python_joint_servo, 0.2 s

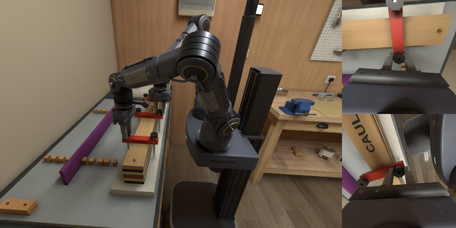R joints -57 29 -20 113 -8 52 148, 330 -1 188, 0 0 -100, -97 25 0, 29. L joints 29 29 44 103 -43 68 -155, 446 220 187, 0 0 -100, 15 99 0, 31. Torso joints 586. Base. Camera 255 778 590, 2 -88 -47, -100 -4 4
right.servo_j([-0.998, 0.511, -0.348, 1.969, -0.137, 0.913, 2.591])
right.gripper.move(0.029)
left.servo_j([0.508, 0.503, 0.774, 1.789, -0.752, 1.189, -2.712])
left.gripper.move(0.031)
torso.move(0.586)
base.move(0.000, 0.000, 0.000)

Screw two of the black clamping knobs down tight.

right.servo_j([-1.002, 0.516, -0.348, 1.966, -0.133, 0.914, 2.605])
right.gripper.move(0.041)
left.servo_j([0.508, 0.502, 0.773, 1.788, -0.757, 1.189, -2.720])
left.gripper.move(0.046)
